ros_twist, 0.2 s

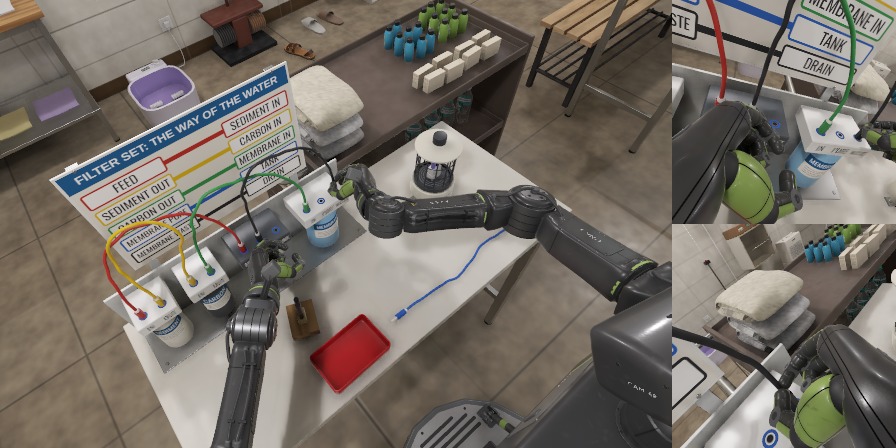R 699 -34 200, 77 38 -51, 44 -90 0, 0, tips 17 36 107, 19 50 109, 7 45 62, -10 43 55, -22 42 51. L 599 144 203, 15 -84 -52, -98 -18 0, 8, tips 18 -30 106, 18 -64 108, 6 -43 74, -10 -40 66, -22 -39 59. Base. Camera 151 310 947, 49 -30 -82, -61 -79 -7

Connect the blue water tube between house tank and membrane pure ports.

right_twist: {linear: {x: -0.002, y: 0.001, z: -0.017}, angular: {x: 0.00, y: 0.00, z: 0.00}}
right_gripper: {position: 0.000}
right_thumb: {thumb_x: -0.010, thumb_y: -0.090, thumb_z: 0.056}
right_index: {index_x: -0.020, index_y: 0.110, index_z: 0.070}
right_middle: {middle_x: 0.000, middle_y: -0.010, middle_z: 0.029}
right_ring: {ring_x: 0.000, ring_y: -0.011, ring_z: 0.032}
right_little: {little_x: 0.003, little_y: -0.010, little_z: 0.024}
left_twist: {linear: {x: -0.073, y: -0.028, z: -0.008}, angular: {x: 0.43, y: 0.03, z: -0.05}}
left_gripper: {position: 0.008}
left_thumb: {thumb_x: 0.000, thumb_y: 0.000, thumb_z: 0.000}
left_index: {index_x: 0.000, index_y: 0.000, index_z: 0.000}
left_middle: {middle_x: 0.000, middle_y: 0.000, middle_z: 0.000}
left_ring: {ring_x: 0.000, ring_y: 0.000, ring_z: 0.000}
left_little: {little_x: 0.000, little_y: 0.000, little_z: 0.000}
cmd_vel: {linear: {x: 0.000, y: 0.000}, angular: {z: 0.00}}
